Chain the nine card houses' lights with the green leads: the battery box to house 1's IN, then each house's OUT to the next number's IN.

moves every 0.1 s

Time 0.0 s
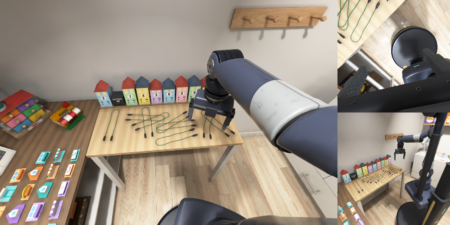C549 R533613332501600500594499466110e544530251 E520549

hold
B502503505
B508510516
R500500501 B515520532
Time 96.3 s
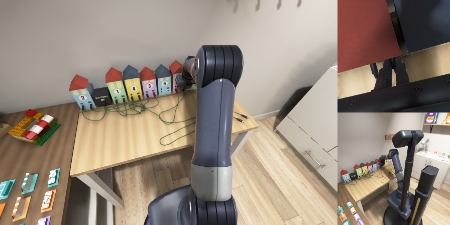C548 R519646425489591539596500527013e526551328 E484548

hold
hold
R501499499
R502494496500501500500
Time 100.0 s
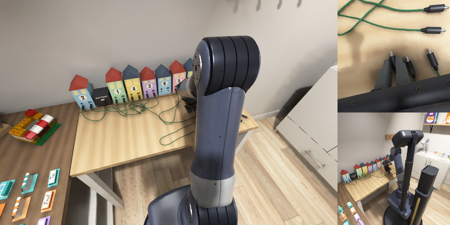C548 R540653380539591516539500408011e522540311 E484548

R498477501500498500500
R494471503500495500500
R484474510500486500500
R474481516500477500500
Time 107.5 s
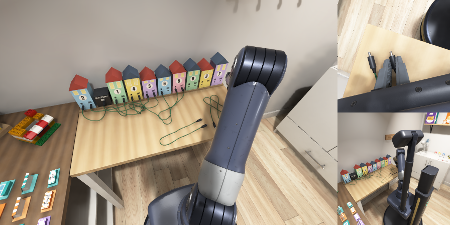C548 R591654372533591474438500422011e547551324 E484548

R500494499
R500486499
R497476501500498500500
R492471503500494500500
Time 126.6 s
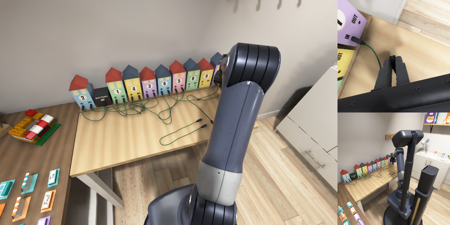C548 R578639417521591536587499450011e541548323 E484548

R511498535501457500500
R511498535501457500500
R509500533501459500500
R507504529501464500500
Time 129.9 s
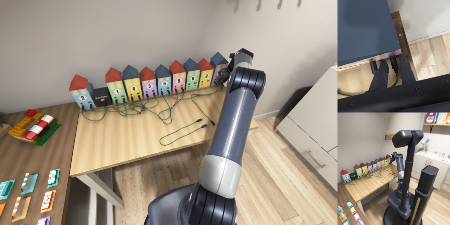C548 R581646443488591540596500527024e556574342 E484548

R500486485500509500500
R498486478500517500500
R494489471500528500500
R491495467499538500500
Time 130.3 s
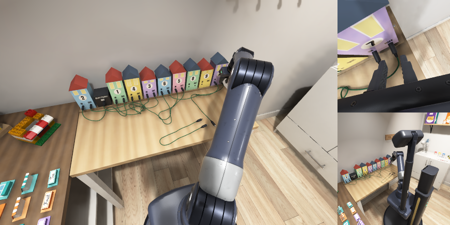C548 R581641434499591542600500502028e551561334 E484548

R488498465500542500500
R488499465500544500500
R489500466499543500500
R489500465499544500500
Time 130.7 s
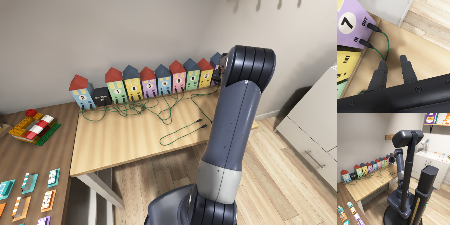C548 R576640419524591535582500443028e541550325 E484548

R489500465500544500500
R488500465500545501503
R488500465499545501500
R489501465499544500500
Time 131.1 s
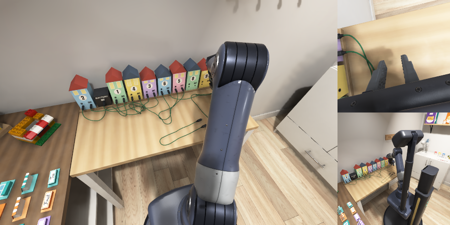C548 R571640404540591513530501404031e535547323 E484548

R489501465499544500500
R488500465499545501500
R488500465499545501500
R488500466499544500500
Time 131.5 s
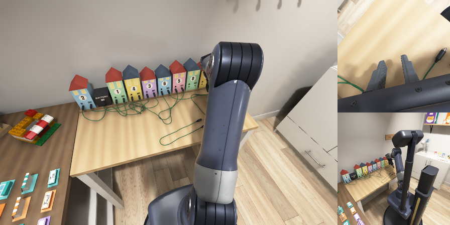C548 R566640389539591486465500406031e533548323 E484548

R488501466499544500500
R488501466500543501500
R488500465500544501500
R489500465499544501500
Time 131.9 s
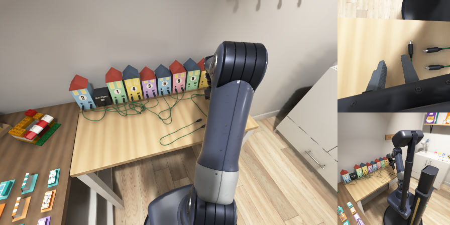C548 R561641375523591465415501447031e535547322 E484548

R490505471499538501500
R492512478500529500500
R495515485500519500500
R498514493500509501500
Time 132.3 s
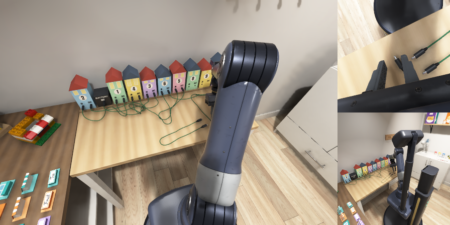C548 R557645365505591458401500489031e538546320 E484548

R499509498
hold
hold
R499502502500491500491
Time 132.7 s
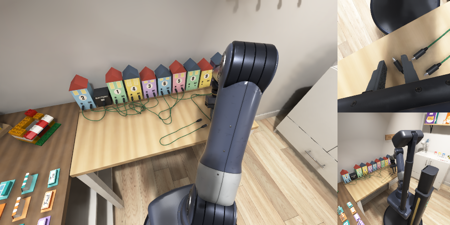C548 R557647364503591458400500491031e538546321 E484548

R498504504500482500500
R496507505500477499500
R497509506500477499500
R498512504500485500500
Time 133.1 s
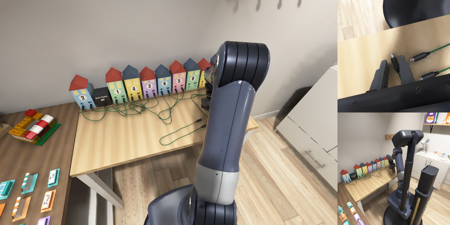C548 R556650367516590461408500462022e535547322 E484548

R499513501500495501478
R500509500
hold
R500502499501500500500
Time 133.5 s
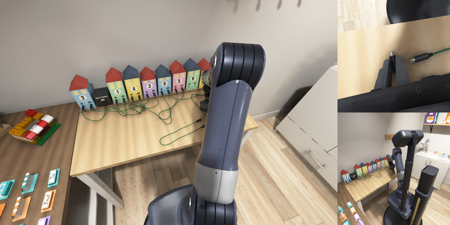C548 R555654367518590461409499457011e535548324 E484548

hold
hold
R500495499500500500500
R500487500
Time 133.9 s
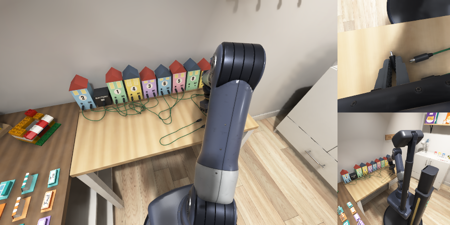C548 R555654367518591462410500457011e534548323 E484548

R500476501500498500500
R499470504500493500500
R495474510500483500500
R492483517500472500500
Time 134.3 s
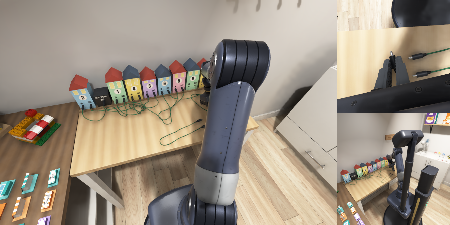C548 R554642370522591465416500446011e532545319 E484548

R490492522500464500500
R490497526501459500500
R489498527501457500500
R488498527501456500500
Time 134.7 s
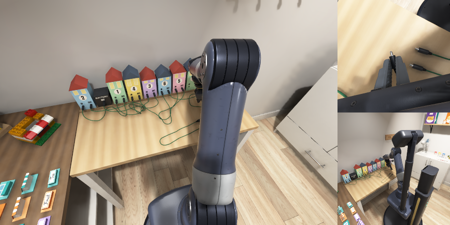C548 R550640380538591483461500408011e527543317 E484548

R488498528501456500500
R489498527501457500500
R489498527500456500500
R489498528501456500500
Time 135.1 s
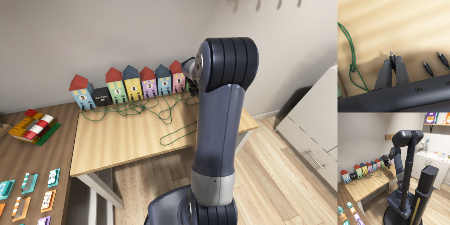C548 R545640393541591510526500403011e524542314 E484548

R489498528501456500500
R488498527501456500500
R488498527500456500500
R489498527500456500500
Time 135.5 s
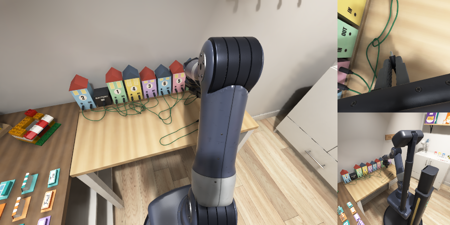C548 R539639405526591533579500439011e526541313 E484548

R489498528501456500500
R489498526501458500500
R489500525500459500500
R489502525500462500500
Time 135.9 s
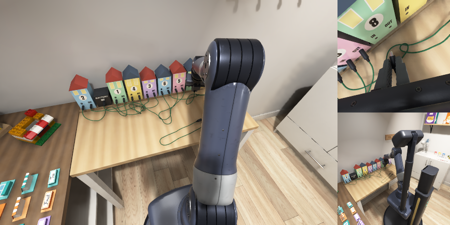C548 R534639417501591542600500498011e529544318 E484548

R492508520501472500500
R494513514501483500500
R497514507500492500500
R499511503500497500500
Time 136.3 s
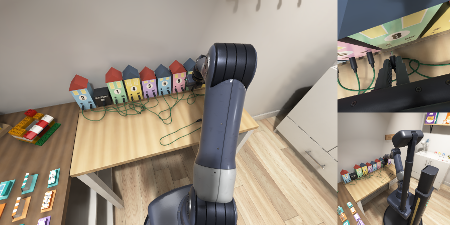C548 R532643423489591541597500526011e531549326 E484548

R500505501
hold
hold
R499500502
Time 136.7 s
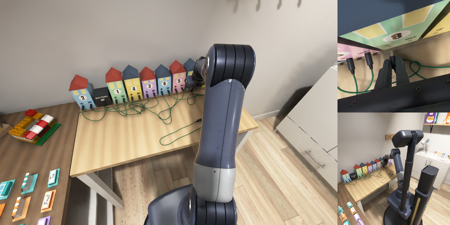C548 R532645424488591541596500527011e531550327 E484548

R498500506
R498500508
R498499508501500500500
R497499509
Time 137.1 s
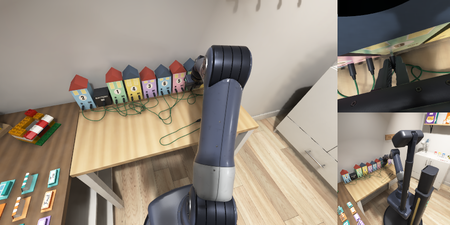C548 R531646427489591540596500528011e531552329 E484548

R497499511
R497499510
hold
hold
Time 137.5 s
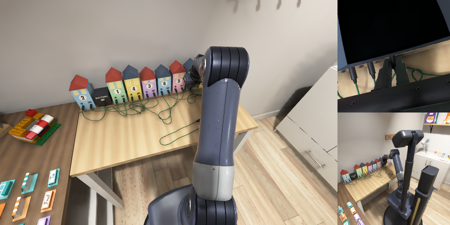C548 R530646429489591540596500527011e531553331 E484548

R499499502502500501500
R500500499502500501513
hold
hold
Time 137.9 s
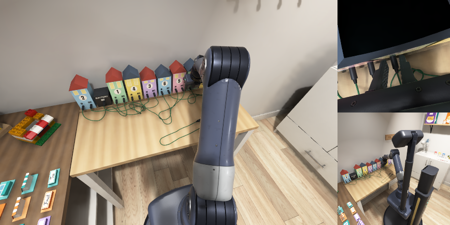C548 R530646428488591541596500528024e531552330 E484548

R501498499
hold
R501494496500501500500
R503489490500503500505
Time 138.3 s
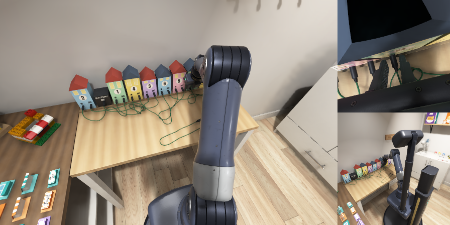C548 R531644427489590541596500526024e531552329 E484548

R505486476500510500500
R508487462500518500504
R509491449500528500500
R511497440499536500500
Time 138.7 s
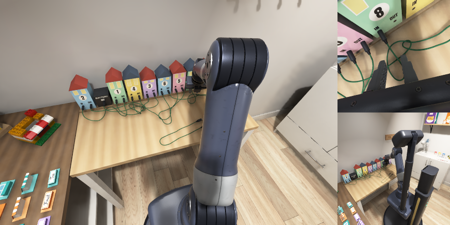C548 R534640409502590543600500494029e529542315 E484548

R511500437499539500500
R512501436499540500500
R511501436499540500503
R511502438499539500500
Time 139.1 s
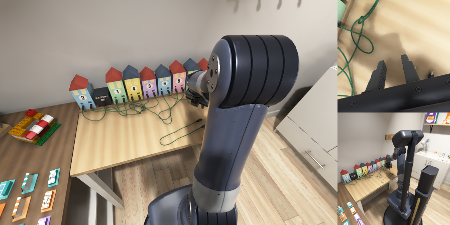C548 R539640382525591534579501439032e526535298 E484548

R511506441499537500500
R510510450499532500500
R507515465499522500500
R504518480499513500500
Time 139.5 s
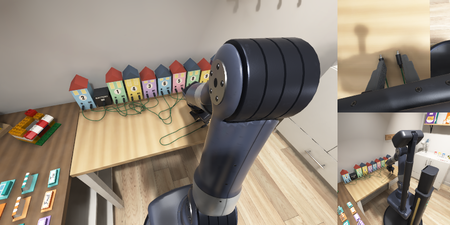C548 R542645364536591522549501413032e525533290 E484548

R502513492
hold
R500500500
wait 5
R500500501
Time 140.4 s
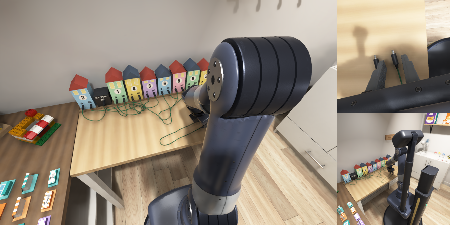C548 R542647363537591520547500412032e525533292 E484548

hold
R501500500
hold
R501502499500500500490
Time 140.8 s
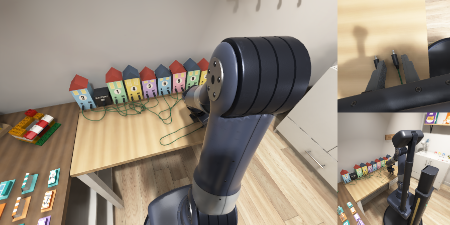C548 R542647363537591520547500412032e525533292 E484548

R502506500
R503510500
R502513500500499500500
R501512500
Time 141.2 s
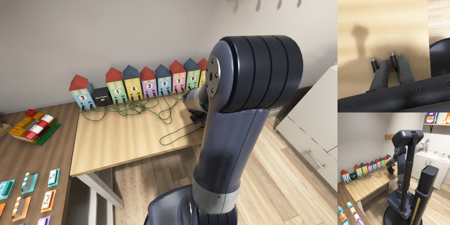C548 R543651363537591520548500412022e525534296 E484548

R501510500
R500505500
R500502499
hold
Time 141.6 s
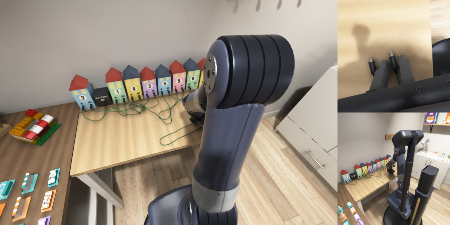C548 R543654363537591521548500412022e525535298 E484548

hold
R500501499500500500478
hold
hold
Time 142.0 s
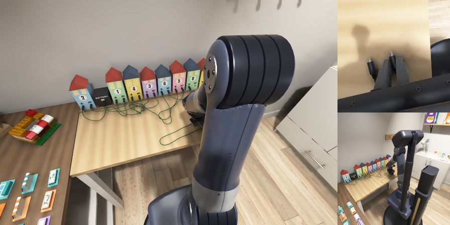C548 R544654363537591520548500412011e525535298 E484548

hold
R500501501
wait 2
R500495501
R500488501
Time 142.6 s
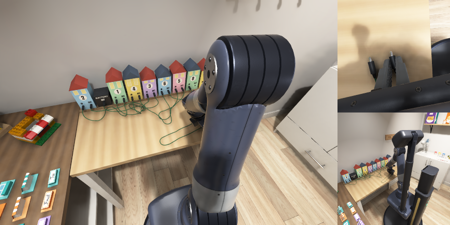C548 R543653363537591520548500412010e525535297 E484548

R500478503500498500500
R500471507500495500500
R500473520500487500500
R500481535500478500500
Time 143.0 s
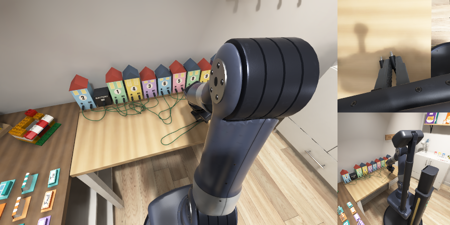C548 R543643367535591524556500417010e526533291 E484548

R500490549500470500500
R499495557500465500500
R499496561501462500500
R499497561501461500500
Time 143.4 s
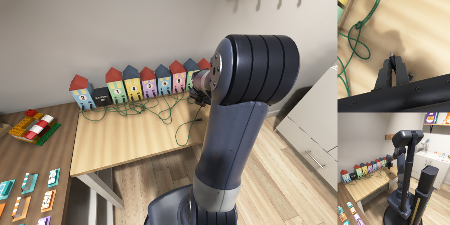C548 R543640387522591535585500448010e528536301 E484548

R499497561501461500500
R498497560501462500500
R498499554501465500500
R498504547501471500500
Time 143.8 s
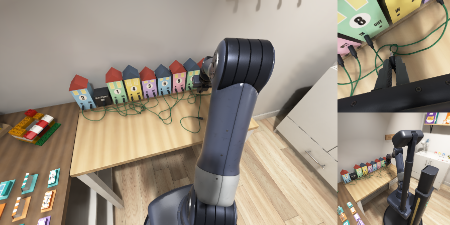C548 R542639416497591541600500508010e533544318 E484548

R498510534501480500500
R498515520501489500500
R499513509
R499510503
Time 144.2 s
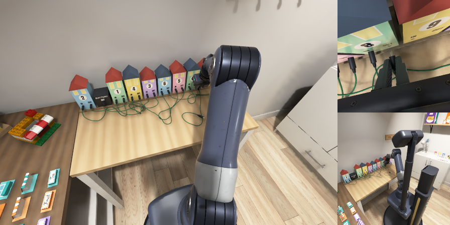C548 R541645426489591540596500527010e536552328 E484548

R499504501
hold
R500499499
hold
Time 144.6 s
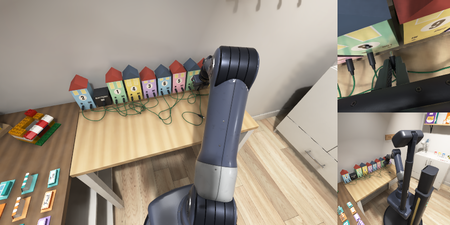C548 R541646427489591541596500527010e536552329 E484548

hold
hold
hold
R500499498
hold
